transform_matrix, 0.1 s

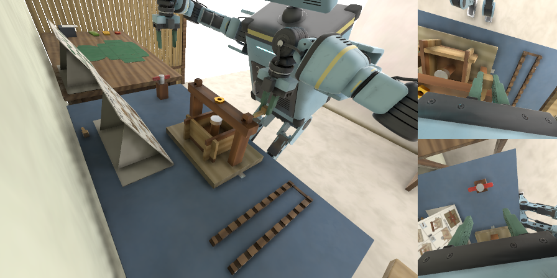R 424 -406 296, 0 0 -100, -100 0 0, 64. L 358 173 249, 0 0 -100, -2 100 0, 19. Base. Camera 869 482 567, -51 -57 -65, -80 59 11
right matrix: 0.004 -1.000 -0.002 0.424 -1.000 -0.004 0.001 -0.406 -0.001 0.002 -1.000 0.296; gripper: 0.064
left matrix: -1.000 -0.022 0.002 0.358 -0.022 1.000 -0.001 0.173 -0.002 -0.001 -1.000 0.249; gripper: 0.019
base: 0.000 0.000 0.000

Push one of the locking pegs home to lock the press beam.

right matrix: 0.005 -1.000 -0.003 0.424 -1.000 -0.005 0.001 -0.406 -0.001 0.003 -1.000 0.296
left matrix: -1.000 -0.018 0.002 0.360 -0.018 1.000 -0.001 0.171 -0.002 -0.001 -1.000 0.246; gripper: 0.000
